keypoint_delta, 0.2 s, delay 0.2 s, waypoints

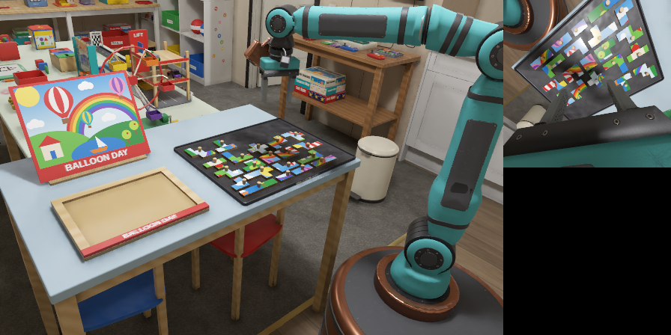R 102 417 1149, 0 100 0, -95 0 -30, 72. Camera 1422, 3 50 86, 100 -6 0

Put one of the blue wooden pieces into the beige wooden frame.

R551590460447500492549500508
